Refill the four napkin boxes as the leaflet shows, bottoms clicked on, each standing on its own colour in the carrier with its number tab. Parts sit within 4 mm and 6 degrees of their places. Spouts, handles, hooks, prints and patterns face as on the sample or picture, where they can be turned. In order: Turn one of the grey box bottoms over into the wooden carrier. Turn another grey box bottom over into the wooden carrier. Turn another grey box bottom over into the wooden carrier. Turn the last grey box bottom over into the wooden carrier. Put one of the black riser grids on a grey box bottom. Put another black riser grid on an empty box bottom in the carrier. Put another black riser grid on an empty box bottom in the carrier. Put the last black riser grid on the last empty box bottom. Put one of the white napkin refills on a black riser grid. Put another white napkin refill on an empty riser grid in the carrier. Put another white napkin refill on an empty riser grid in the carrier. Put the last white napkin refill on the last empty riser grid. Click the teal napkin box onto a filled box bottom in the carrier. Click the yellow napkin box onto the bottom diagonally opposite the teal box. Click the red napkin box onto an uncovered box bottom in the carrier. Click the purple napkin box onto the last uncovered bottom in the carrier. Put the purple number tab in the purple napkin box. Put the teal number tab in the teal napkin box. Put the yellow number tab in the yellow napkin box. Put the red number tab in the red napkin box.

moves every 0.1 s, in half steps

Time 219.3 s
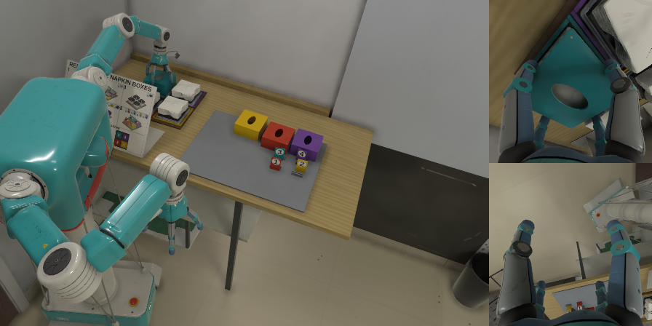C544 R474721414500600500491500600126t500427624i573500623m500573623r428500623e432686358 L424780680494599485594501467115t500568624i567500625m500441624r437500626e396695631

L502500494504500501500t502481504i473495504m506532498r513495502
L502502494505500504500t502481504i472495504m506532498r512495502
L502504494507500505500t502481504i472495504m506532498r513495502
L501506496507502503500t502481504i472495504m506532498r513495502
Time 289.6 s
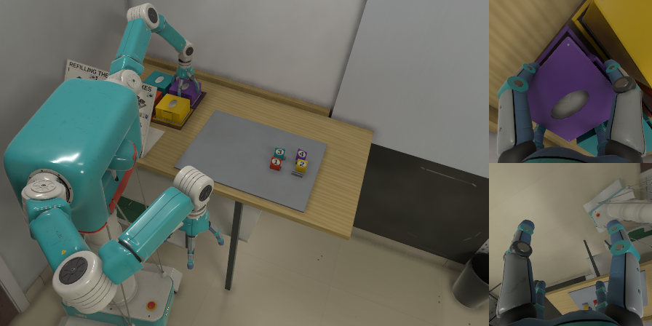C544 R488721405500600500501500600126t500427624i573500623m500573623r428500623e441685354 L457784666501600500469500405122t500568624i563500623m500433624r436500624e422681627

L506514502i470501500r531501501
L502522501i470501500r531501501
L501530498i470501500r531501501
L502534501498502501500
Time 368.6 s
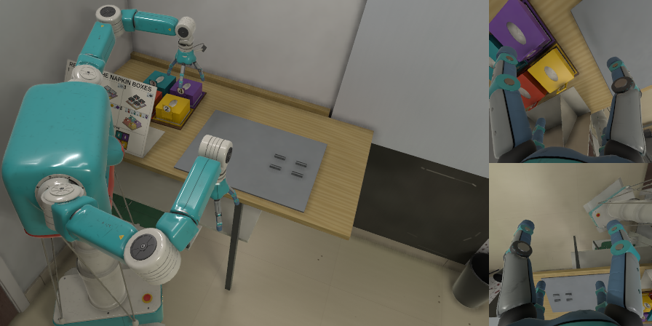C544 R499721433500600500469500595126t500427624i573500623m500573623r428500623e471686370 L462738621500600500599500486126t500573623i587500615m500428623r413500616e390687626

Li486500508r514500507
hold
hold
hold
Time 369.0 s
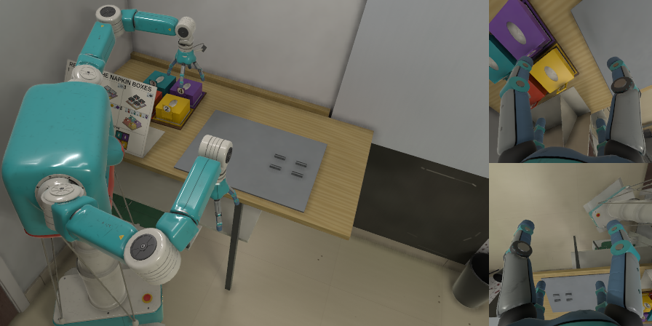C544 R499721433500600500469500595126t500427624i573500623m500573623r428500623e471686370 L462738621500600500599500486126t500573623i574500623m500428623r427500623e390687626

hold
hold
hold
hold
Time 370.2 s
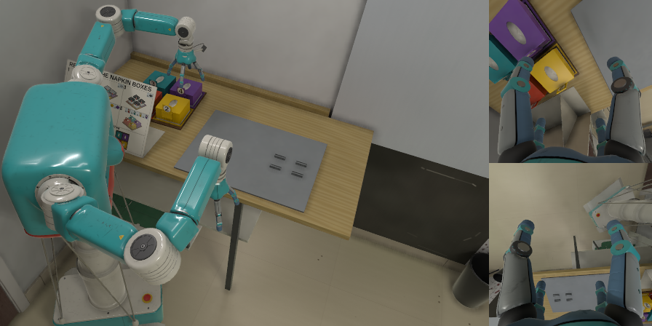C544 R499721433500600500469500595126t500427624i573500623m500573623r428500623e471686370 L462738621500600500599500486126t500573623i573500623m500428623r427500623e390687626

done
